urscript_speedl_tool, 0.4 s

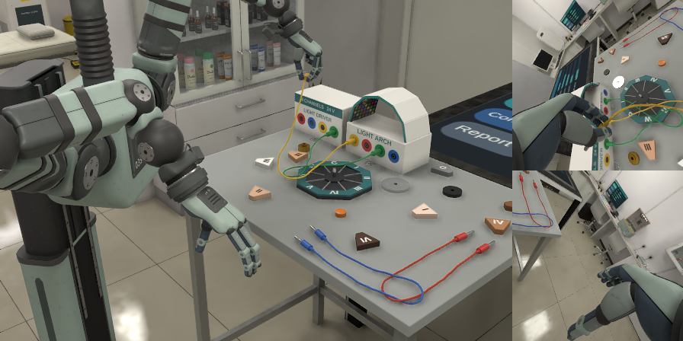R -60 517 742, 0 100 0, 88 0 -48, 81, tips 13 -10 103, 18 89 104, 3 90 105, -11 90 102. L 117 463 1464, -9 100 4, -96 -9 25, 7, tips 13 -28 105, 20 -47 106, 5 -50 106, -8 -36 47. Base. Camera 718, -1 45 89, 100 3 0

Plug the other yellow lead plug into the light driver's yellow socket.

speedl(in_tool([0.000, 0.001, 0.001, 0.00, 0.00, 0.00]), a=5) # right
rq_move(0) # right
set_thumb([0.000, 0.000, 0.000]) # right
set_index([0.000, 0.000, 0.000]) # right
set_middle([0.000, 0.000, 0.000]) # right
set_ring([0.000, 0.000, 0.000]) # right
speedl(in_tool([-0.111, 0.063, 0.137, -0.02, -0.05, 0.71]), a=5) # left
rq_move(255) # left
set_thumb([0.000, 0.000, 0.000]) # left
set_index([0.000, 0.000, 0.000]) # left
set_middle([0.000, 0.000, 0.000]) # left
set_ring([0.000, 0.000, 0.000]) # left
set_base([0.000, 0.000, 0.000])
